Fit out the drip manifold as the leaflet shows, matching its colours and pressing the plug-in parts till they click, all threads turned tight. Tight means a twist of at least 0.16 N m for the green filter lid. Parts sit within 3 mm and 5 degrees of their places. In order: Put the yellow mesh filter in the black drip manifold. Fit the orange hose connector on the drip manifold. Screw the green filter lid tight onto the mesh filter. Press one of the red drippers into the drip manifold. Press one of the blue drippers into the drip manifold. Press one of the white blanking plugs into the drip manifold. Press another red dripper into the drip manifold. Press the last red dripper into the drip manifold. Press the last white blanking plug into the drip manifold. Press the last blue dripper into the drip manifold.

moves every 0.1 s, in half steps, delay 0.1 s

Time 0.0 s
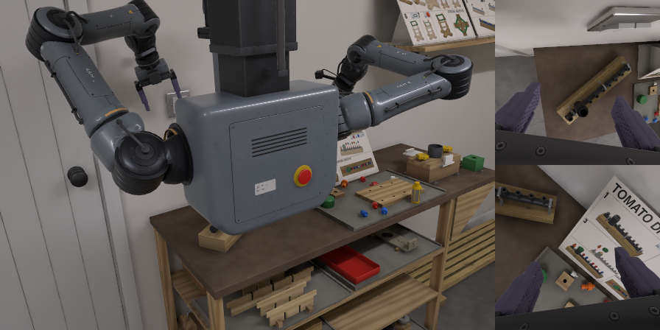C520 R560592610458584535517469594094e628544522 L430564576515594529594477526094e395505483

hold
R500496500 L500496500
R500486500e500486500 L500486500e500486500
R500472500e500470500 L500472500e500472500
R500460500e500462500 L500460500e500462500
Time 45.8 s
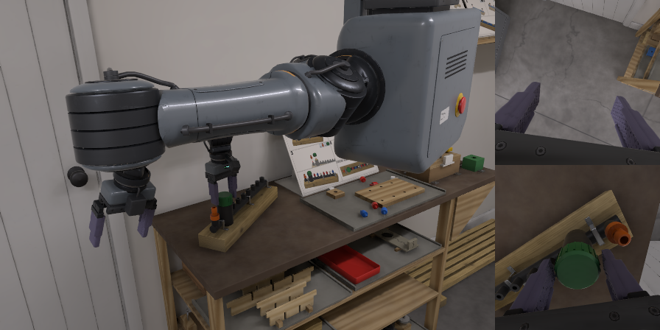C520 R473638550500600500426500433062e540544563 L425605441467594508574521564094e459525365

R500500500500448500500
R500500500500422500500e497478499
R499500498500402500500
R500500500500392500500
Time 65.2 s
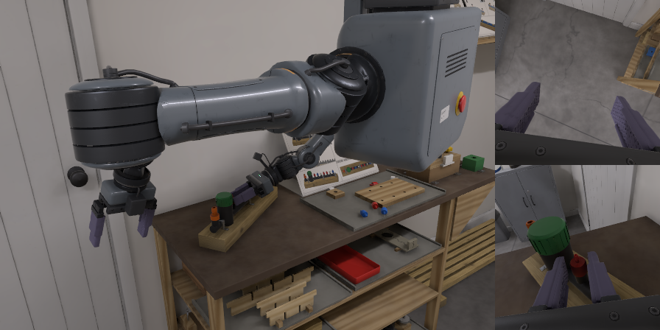C520 R479643561414534463461500592028e590563588 L425605441467594508574521564094e459524365

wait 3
R505490502
R510480505500500500507
R516472509
R521468509499500498500
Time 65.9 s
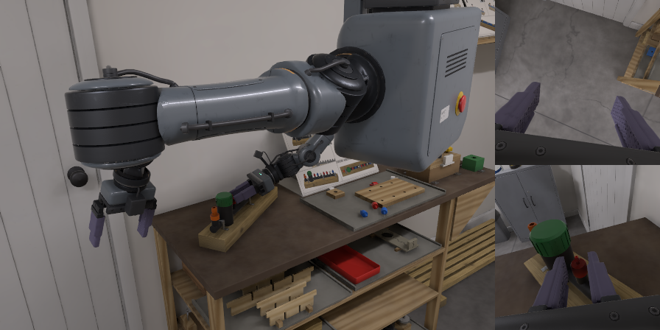C520 R480640562414534463461500592028e593560589 L425605441467594508574521564094e459524365

R535466513495500493500
R553470516487502483500
R580484519474508465500
R601500520464514449500e581452512
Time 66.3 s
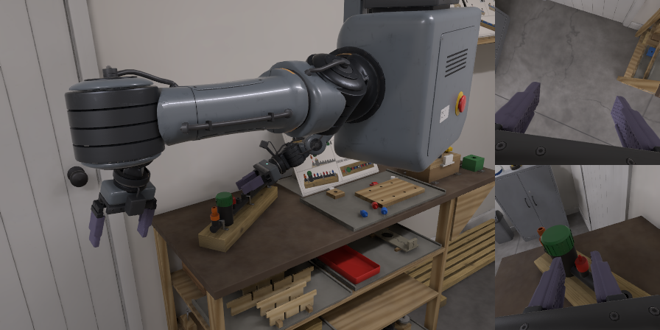C520 R490634565416539462463511592035e604550593 L425605441467594508574521564094e459524365

R614510519460518440500
R619516515461522436500
R619518511463526435500
R624520507466530434500
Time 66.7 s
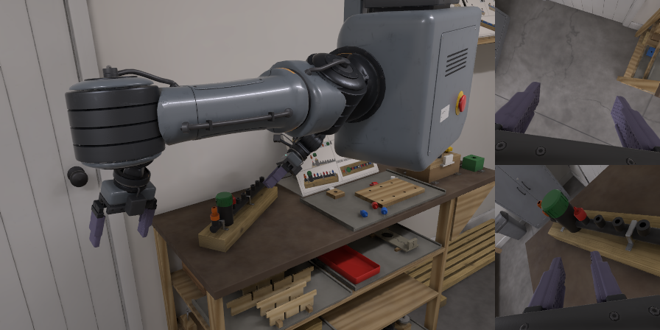C520 R515636569433562459491548587035e621541594 L425605441467594508574521564094e459524365

R624520505471534434500e558480489
R623520503475536434500e548486491
R624520500479538433500e541486489
R624518500484542434500e536486488
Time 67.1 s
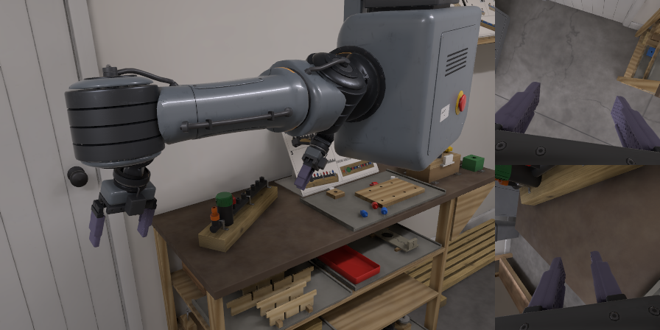C520 R542640569457580458539558571035e633537591 L425605441467594508574521564094e459524365

R625518498490544433500e527490492
R625520498494546434500e526496490
R625522496499548434500e519498493
R620526495503548439500e511500496
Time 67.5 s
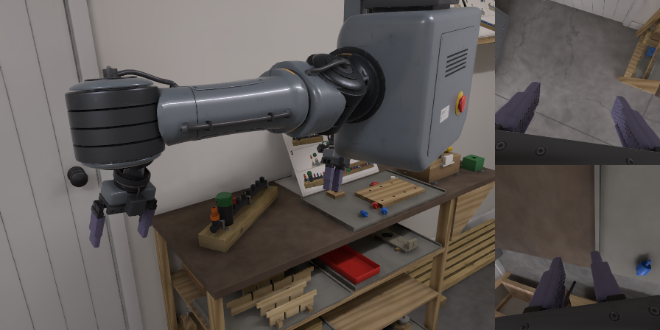C520 R569644569485591462583533546035e639535589 L425605441467594508574521564094e459524365

R605534495505538451500e511512494
R583542494506526464500
R549542494505514479500
R516534498
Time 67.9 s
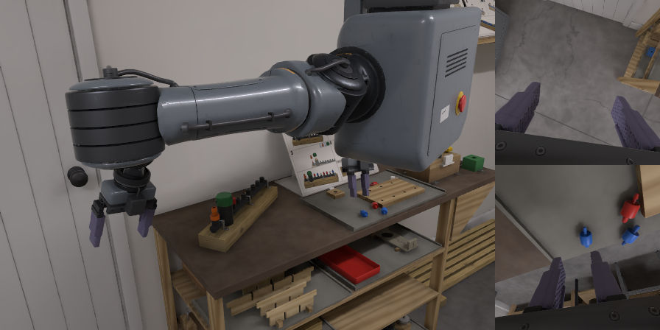C520 R590652567507594466598501522035e640538588 L425605441467594508574521564094e459524365

R503518501501502497500
hold
R500500500500500500500
hold
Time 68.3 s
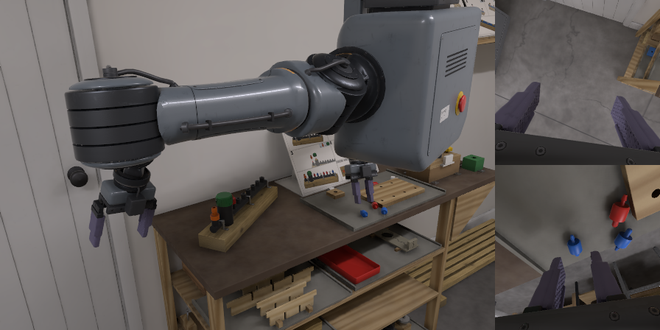C520 R591655567508594467598500521035e639539588 L425605441467594508574521564094e459524365

R500502500
R498512501
R497522499500498500500
R497534499500496500500
R497542499501496502500
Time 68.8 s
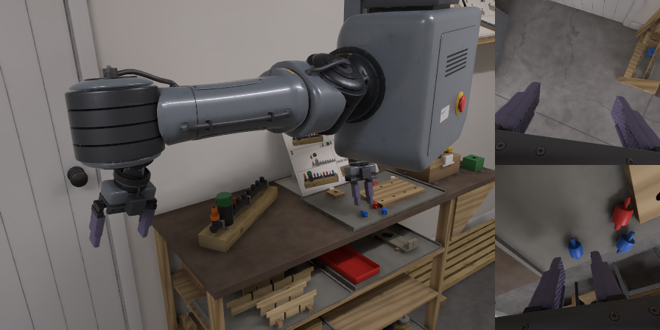C520 R590658567508594467597500523035e636541590 L425605441467594508574521564094e459524365

R499536498
R500526500
R499514503
hold
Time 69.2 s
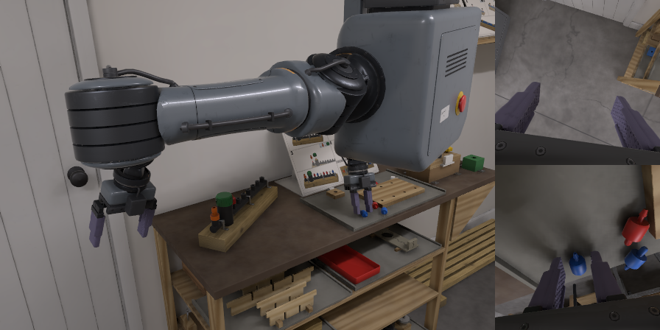C520 R590665567508594467597500524035e633543590 L425605441467594508574521564094e458524366

hold
R502500499500500500474
hold
R500500500
hold
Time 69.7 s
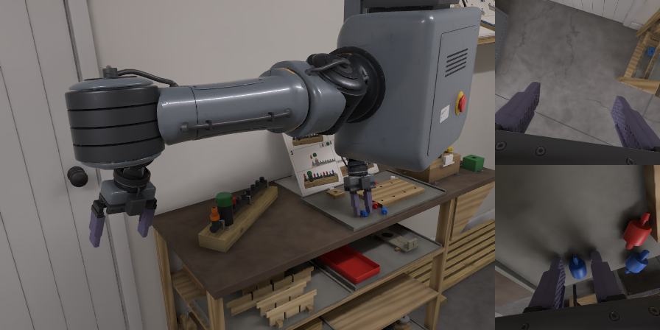C520 R590666567508594467597500524021e633543590 L425605441467594508574521564094e459524365

hold
hold
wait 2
R500488500
R498474501
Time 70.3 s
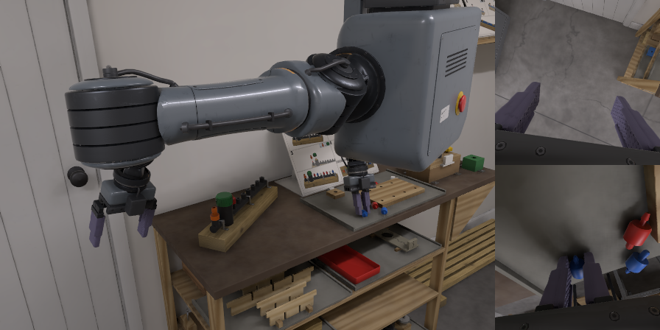C520 R590665567508594467597500524019e633543590 L425605441467594508574521564094e459524365

R493462503501500502500
R478456508502498506500
R446456522506492517500
R412462533514486531500
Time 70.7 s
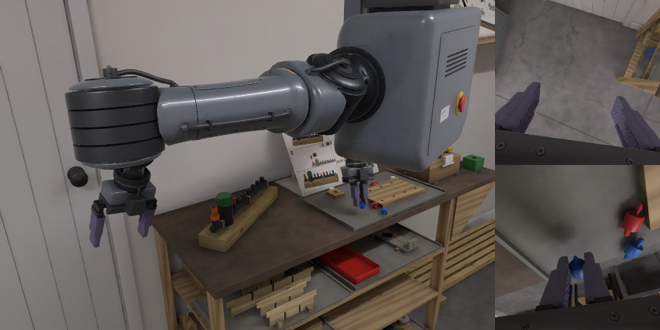C520 R584656570503595470596506527019e637540589 L425605441467594508574521564094e459524365

R393470540521482539500
R384476539525480544500e493494503
R378476539530478544500e487496505
R377476538531478544500e485502506
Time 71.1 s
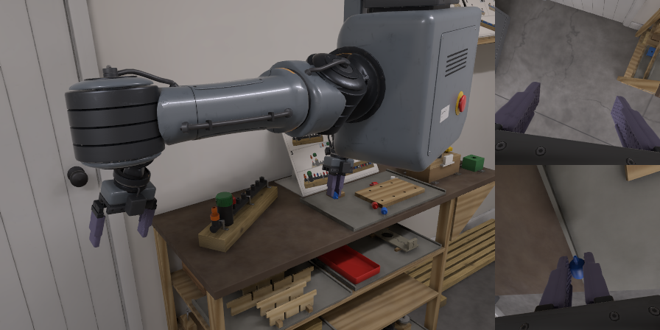C520 R559650578476596486585528544019e636538590 L425605441467594508574521564094e459524365

R380478532533480543500e481510505
R376476529537480542500e473512508
R377474525541482540500e465516509
R377474520542484538500e455520511
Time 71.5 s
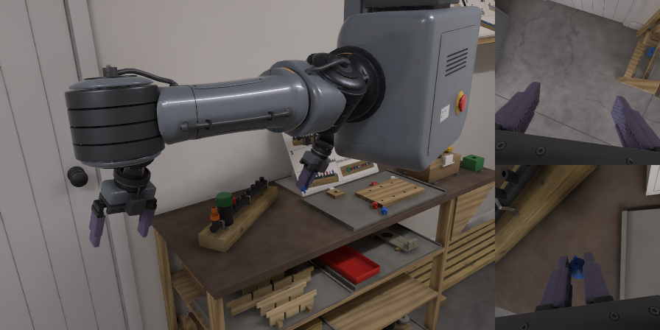C520 R529644586446584508565536567019e629541592 L425605441467594508574521564094e458524366

R379472513544484537500
R377470508546486536500
R382466498547488534500
R383464484550490530500e414544498
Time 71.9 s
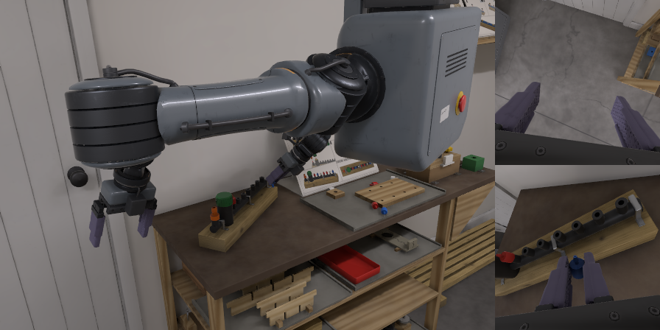C520 R506637587428565524550526582019e616548593 L425605441467594508574521564094e458524366

R393464465551492528500e400552491
R403468447549494529500e396560479
R433490435538498522500e403566470
R461512436527500515500e428570463
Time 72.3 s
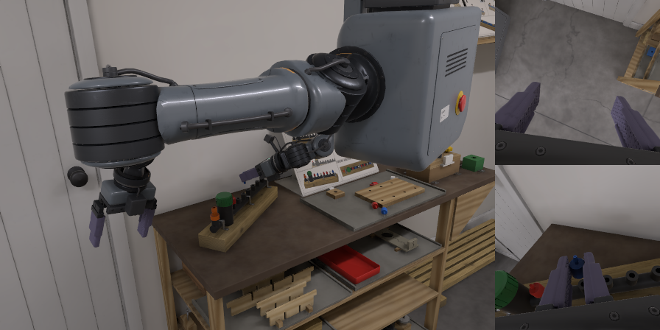C520 R485631577416539538544505590019e594559590 L425605441466594508574521564094e458524366

R485526459515500507500e466564466
R496528484e490540478
R501518497e498518490
hold
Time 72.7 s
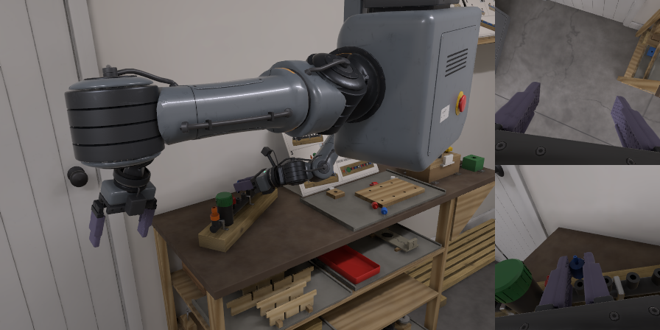C520 R483636572415534541544500590019e590569585 L425605441467594508574521564094e458524366

hold
hold
R499508498501500502500
R497518497
R496524495
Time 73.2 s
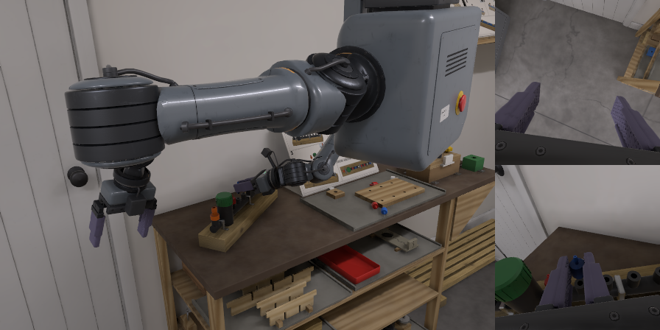C520 R483638571415533541544500590019e589570584 L425605441467594508574521564094e458524366

R499524498
R500522500
R500520500
R502518499
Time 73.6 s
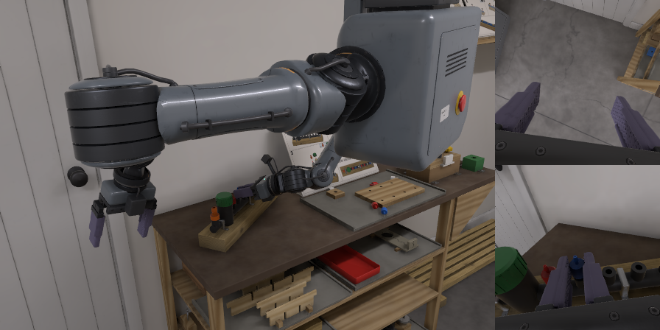C520 R483643571415533541543500590019e588573582 L425605441467594508574521564094e458524366

R504518499
R506522498501500497500
R507526497
R507526497
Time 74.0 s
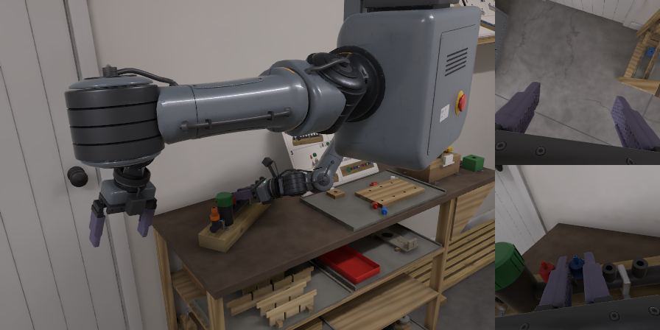C520 R483643571414531541544501590019e588574581 L425605441467594508574521564094e458524366

R506524498
R504514499
R502504499
R500502500
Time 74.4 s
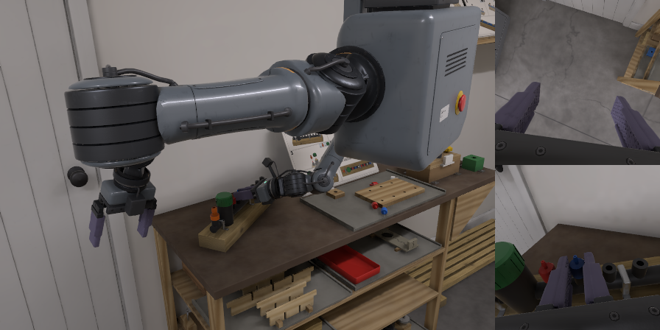C520 R483643571415532541544500590019e588574581 L425605441467594508574521564094e458524365

hold
hold
R500502500499500498510
R500502500499500498509
hold
